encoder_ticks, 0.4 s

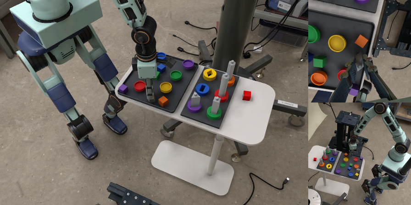R joints -1 44 12 117 -25 21 -11, 441 85 757, 0 0 -100, 71 -71 0, 18. Torso joints 342. Base. Camera 933 -329 1519, -46 40 -79, 71 70 -6
2034,2549,2188,3384,1764,2287,1920,18,342,0,0,2048

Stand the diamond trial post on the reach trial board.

2031,2504,2224,3365,1792,2356,1966,0,341,0,0,2048
